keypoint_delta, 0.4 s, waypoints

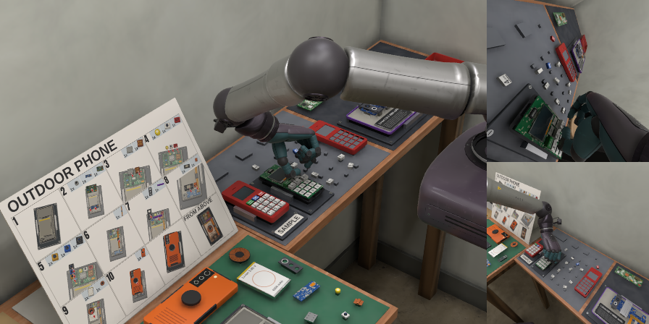R 109 1026 1394, 40 85 -35, 68 -2 73, 8, tips 18 30 107, 18 63 108, 6 43 74, -10 40 66, -21 39 59. Base. Camera 1071, -1 58 81, 100 2 0

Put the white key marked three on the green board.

R499487488508508525495509524t500501500i500499500m500501500r500500499l501500500 B500500500
